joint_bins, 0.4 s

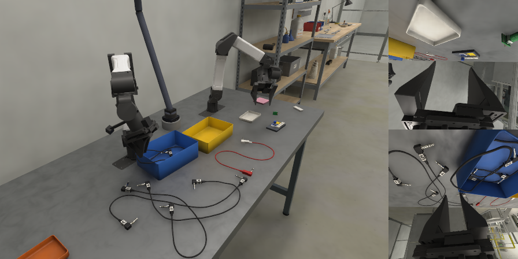R joints -36 -28 124 71 69 -57, 221 -385 980, 39 16 -91, -40 92 -1, 28. L joints -40 6 114 66 39 -96, 334 390 933, 44 -64 -62, 81 59 -3, 75. Camera 826 -844 1474, -55 69 -48, 79 62 -1

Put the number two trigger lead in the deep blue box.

129 128 128 129 132 130 96 128 128 128 128 128 128 255
